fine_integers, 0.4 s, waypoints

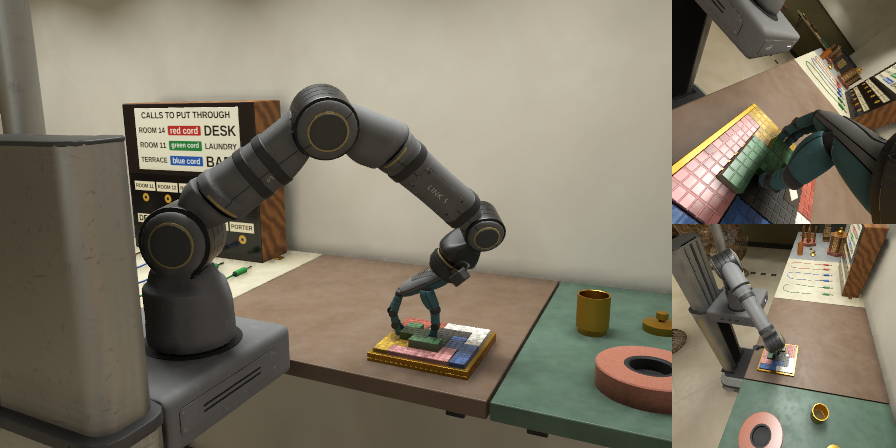R 333 -248 897, 0 1 -100, -1 100 1, 46, tips 13 6 104, 20 65 105, 6 65 105. Base. Camera -599 -620 1302, 85 48 -21, 48 -88 -3
33337,-24810,89743,173,-31381,-124,4580,1260,638,10450,1963,6474,10523,557,6482,10527,0,0,0

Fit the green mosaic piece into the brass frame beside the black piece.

33371,-24759,89415,177,-31376,-117,3082,1363,2757,10176,1862,5356,10340,527,5454,10289,35,-29,-5
